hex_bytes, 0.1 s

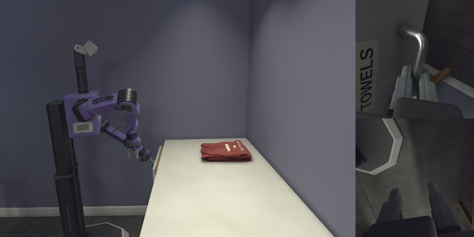R -303 542 1414, 0 100 0, 100 0 -2, 39. L -228 757 1783, 62 79 -2, -79 62 1, 12. Base. Camera 1456, -1 21 98, 100 3 0

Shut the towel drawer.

8008008008008008009667FD7DB81F8057F9807FFF800800800
